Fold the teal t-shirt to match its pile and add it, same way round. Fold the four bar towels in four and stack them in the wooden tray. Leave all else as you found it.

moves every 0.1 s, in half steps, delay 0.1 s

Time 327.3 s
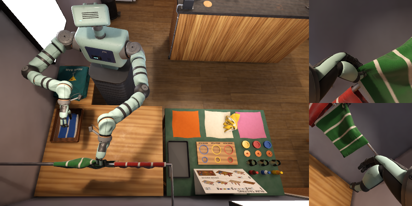C568 R384748316496593463491462408043t512511604i518568605m503568605e322728389 L444721259487587453499547588000t514464602i518453604m504454604e493719356

L494496505500502500500
L487496505 B501500502
L482498504500504500500 B502500504
L477498505 B503499508
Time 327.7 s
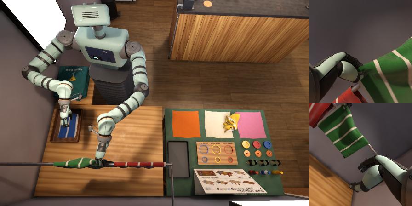C568 R385748316496593462492462408043t512511604i518568605m503568605e323728388 L443720260486587453500547588000t514464602i518453604m504454604e492719356

L471498506500504500500 B504499512
L463498511500506500500 B505499515
L457496512499508502500 B506499518
L454496514499508502500 B507499520
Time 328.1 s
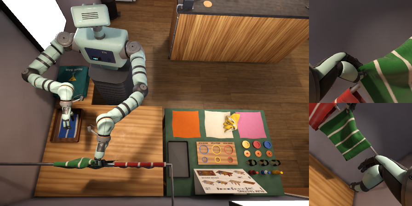C568 R389748313498593462495462408043t512511604i518568605m503568605e324729383 L443721259486588454500547588000t514464602i518453604m504454604e491719357

L454496514500508500500 B508499521
L451498514500510500500 B508499521
L452498512500510500500 B507500520
L454496514500508500500e475492497 B507500519
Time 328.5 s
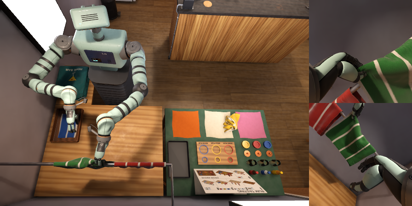C568 R397748308500593462501462407043t512511604i518568605m503568605e328728374 L443721259486587453500547588000t514464602i518453604m504454604e491719357

L461494514500506500500 B507499518
L465496512500506500500 B506499516
L469498510500506500500 B504499513
L479496509 B503500509
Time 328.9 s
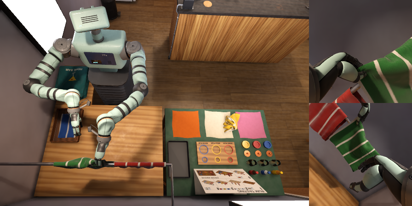C568 R404748304502593462506462408043t512511604i518568605m503568605e331728366 L443721259486588454500547588000t514464602i518453604m504454604e491718357

L489496509 B502500505
hold
L501496506
hold
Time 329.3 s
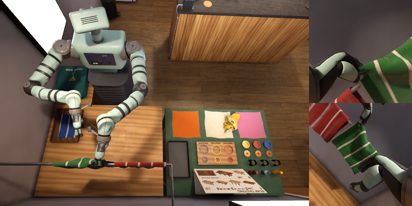C568 R406748302503593462507462408043t512511604i518568605m503568605e332728363 L443721259486588454500547588000t514464602i518453604m504454604e491718357

hold
hold
hold
R492482501
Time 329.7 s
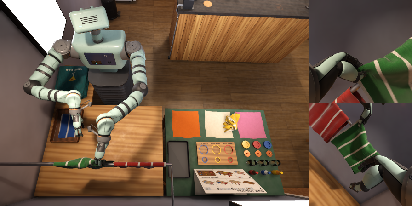C568 R406748303503593462507462408043t512511604i518568605m503568605e332728363 L443721259486588454500547588000t514464602i518453604m504454604e491718357

R482464502500502500500
R476448500
R469436495500502500500
R467434491500504500500
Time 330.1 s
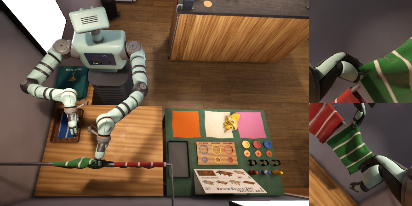C568 R402740302503593462506462408043t512511604i518568605m503568605e330725364 L443721259486588454500547588000t514464602i518453604m504454604e491718357

R469438485500504500500i500499500m500499500
R472440480500504500500
R475442480t500501500
R479448478500504500500
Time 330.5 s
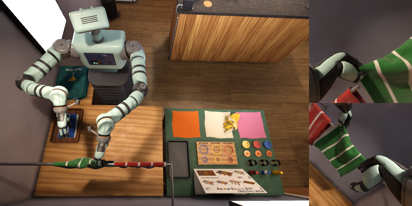C568 R395727298502593463504463407043t512511604i518567605m503567605e328718366 L443721259486588454500547588000t514464602i518453604m504454604e491718357

R481452474497504500500
R484454467
R487456459497504500500
R489460450496504499500
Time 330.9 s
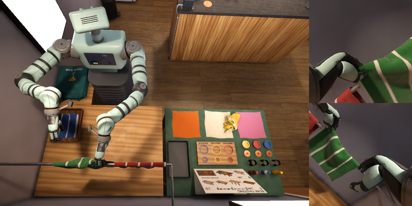C568 R391717290501593462502462407042t512512604i518567605m503567605e330713365 L443721259486587454500547588000t514464602i518453604m504454604e491718357

R489464446494504501500
R492472453
R495482465496502499500
R500490483
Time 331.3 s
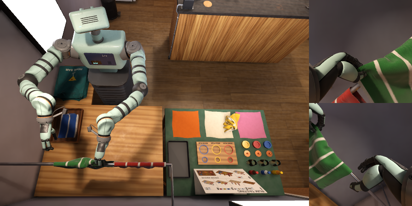C568 R388710278500592460499460408042t512512604i518567605m503567605e338710362 L443721259486588454500547588000t514464602i518453604m504454604e491718357

hold
hold
R499496504
hold
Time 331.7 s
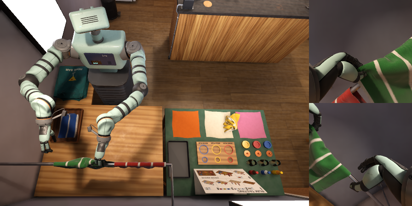C568 R388709277500591459499459409042t512512604i518567605m503567605e338710362 L443721259486587454500547588000t514464602i518453604m504454604e491718357

hold
hold
hold
hold
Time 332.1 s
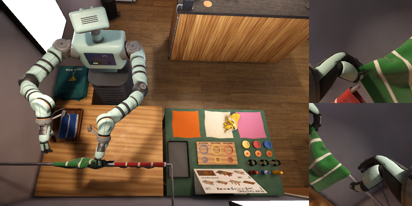C568 R388709277500591459499459409042t512512604i518567605m503567605e338710362 L443721259486588454500547588000t514464602i518453604m504454604e491718357

hold
hold
hold
hold
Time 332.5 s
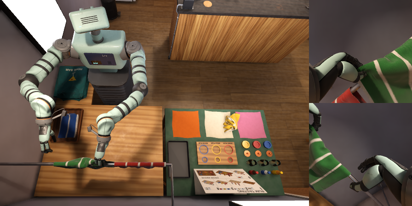C568 R388709277500591459499459409042t512512604i518567605m503567605e338710362 L443721259486587454500547588000t514464602i518453604m504454604e491718357

hold
hold
hold
hold
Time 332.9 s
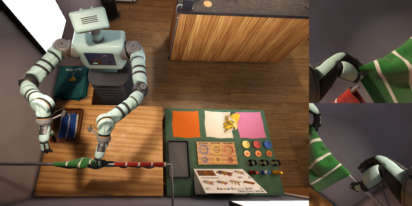C568 R388709277500591459499459409042t512512604i518567605m503567605e338710362 L443721259486588454500547588000t514464602i518453604m504454604e491718357

hold
R502496497
R506498487
R509500477
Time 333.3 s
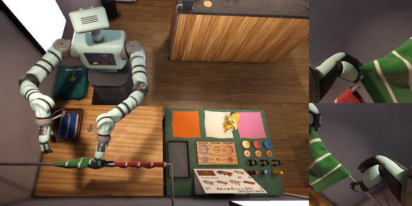C568 R389709275500591459499459409042t512512604i518567605m503567605e340710362 L443721259486587454500547588000t514464602i518453604m504454604e491718357

R510500473
R510502473
R509504474
R507504476
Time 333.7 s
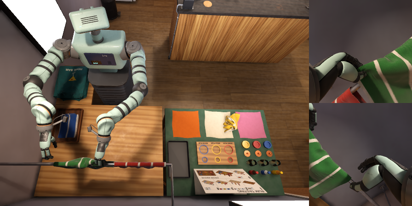C568 R391710269500591460499460409042t512512604i518567605m503567605e345710360 L443721259486588454500547588000t514464602i518453604m504454604e491718357

R505506479
R506508482
R504508483
R500510486i500499500m500499500
